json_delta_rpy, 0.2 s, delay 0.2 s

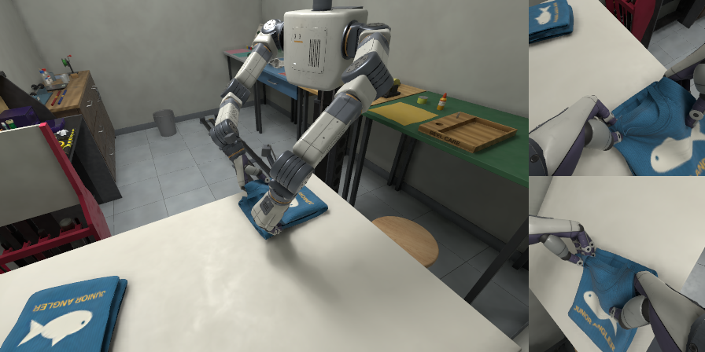R 567 183 861, -55 71 -44, 69 9 -72, 2, tips 15 39 124, 21 56 125, 5 56 125, -12 50 122, -28 52 110. L 649 279 852, -54 -11 -83, -78 43 45, 0, tips 9 -39 125, 17 -51 126, 5 -54 127, -13 -47 122, -28 -49 109. Base. Camera 1024 629 1362, -57 -58 -58, -69 72 -5

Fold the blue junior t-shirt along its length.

{"right": {"position": {"x": -2.1, "y": -0.3, "z": 1.1}, "grip": 0.15, "thumb": {"thumb_x": -1.1, "thumb_y": -14.7, "thumb_z": 3.1}, "index": {"index_x": 0.3, "index_y": 10.4, "index_z": 0.9}, "middle": {"middle_x": -1.0, "middle_y": 7.2, "middle_z": 1.0}, "ring": {"ring_x": 0.0, "ring_y": 5.1, "ring_z": -0.6}, "little": {"little_x": 0.4, "little_y": 6.4, "little_z": 0.0}}}
